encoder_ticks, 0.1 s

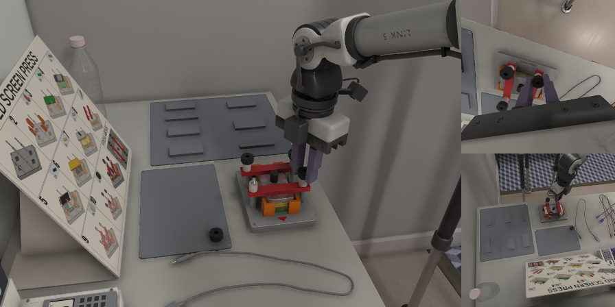R joints -85 106 106 136 90 67 87, 549 120 832, 1 0 -100, -71 71 -1, 21. Torso joints 625. Base. Camera 619 706 1268, 8 -82 -57, -100 -10 0
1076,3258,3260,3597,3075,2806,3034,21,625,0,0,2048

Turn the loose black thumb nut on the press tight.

1078,3256,3256,3597,3072,2816,3350,11,623,0,0,2048
